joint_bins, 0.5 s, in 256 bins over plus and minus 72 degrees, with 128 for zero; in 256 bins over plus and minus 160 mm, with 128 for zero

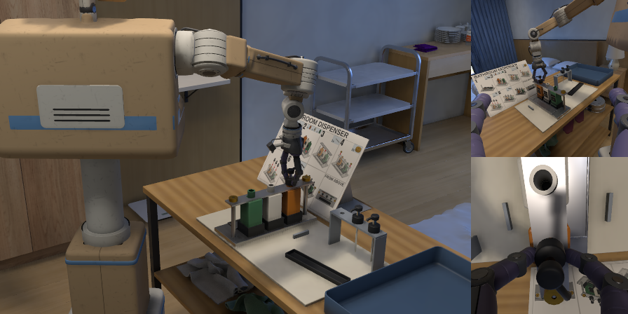R joints 56 57 -76 63 -68 -9 65, 363 -511 987, 0 0 -100, 90 44 0, 27, tips 0 -21 146, 0 22 146. L joints 41 43 -34 81 -77 47 107, 364 152 1260, -13 -99 -7, -99 14 -7, 126, tips 0 75 146, 0 -74 147. Torso joints 751. Base. Camera -1429 -368 1784, 93 2 -37, 2 -100 0

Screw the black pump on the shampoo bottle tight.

127 127 131 126 127 128 139 24 128 128 128 128 128 128 128 128 128 128 128 128 128 255 128 128 128 128 128 128 128 128 128 128
